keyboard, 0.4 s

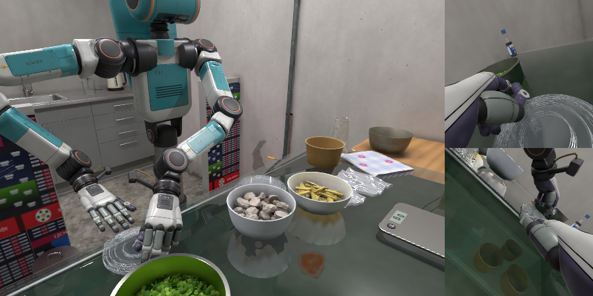R -309 472 615, 23 95 -20, 73 -31 -61, 26, tips 55 104 74, 27 140 92, 4 150 97, -17 142 93, -40 120 81. L -166 419 445, -22 90 -36, -25 31 92, 1, tips 39 -76 87, 21 -104 119, 4 -80 123, -8 -31 79, -18 -32 71. Camera 1351, -1 36 93, 100 1 0

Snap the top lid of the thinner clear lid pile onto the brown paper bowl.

R> a1 f1 w1 L> a2 r1 s1 x1
